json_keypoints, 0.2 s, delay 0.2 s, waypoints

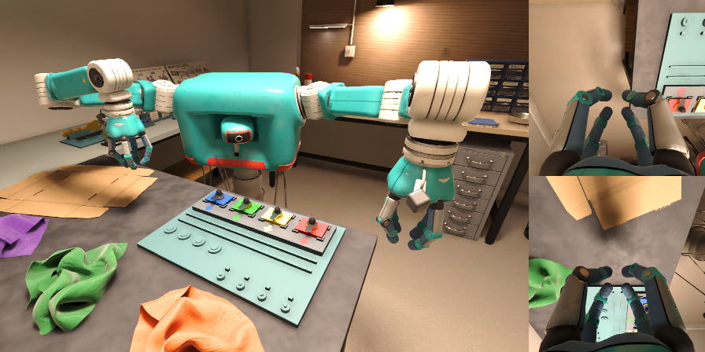R 411 -168 941, 0 0 -100, -48 88 1, 23, tips 0 -18 123, 18 0 123, 0 18 123, -18 0 123. L 584 447 945, 1 -1 -100, 47 -88 2, 24, tips 0 19 123, 19 0 123, 0 -18 124, -19 0 123. Base. Camera 954 319 1221, -86 -22 -46, -23 97 -3
{"right": {"points": [411.3, -168.2, 1061.0, 421.1, -186.5, 940.9, 400.7, -148.7, 941.1], "thumb": [0.0, -18.0, 123.1], "index": [18.3, 0.0, 123.3], "middle": [0.0, 18.4, 123.3], "ring": [-17.9, 0.0, 123.2]}, "left": {"points": [582.1, 448.2, 1065.1, 594.0, 427.2, 945.6, 573.7, 465.9, 944.7], "thumb": [0.0, 18.9, 122.8], "index": [18.6, 0.0, 123.3], "middle": [0.0, -18.2, 123.5], "ring": [-18.6, 0.0, 123.4]}, "base": [0.0, 0.0, 0.000]}

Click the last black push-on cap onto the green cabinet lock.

{"right": {"points": [411.4, -175.1, 1061.4, 421.4, -194.2, 941.3, 400.6, -155.6, 941.5], "thumb": [0.0, -18.7, 122.9], "index": [18.8, 0.0, 123.4], "middle": [0.0, 18.5, 123.2], "ring": [-19.2, 0.0, 123.6]}, "left": {"points": [583.5, 447.0, 1064.7, 594.2, 427.0, 944.9, 573.6, 465.6, 944.6], "thumb": [0.0, 19.4, 122.9], "index": [18.5, 0.0, 123.4], "middle": [0.0, -18.6, 123.1], "ring": [-18.5, 0.0, 123.4]}, "base": [-0.5, 0.0, 0.000]}
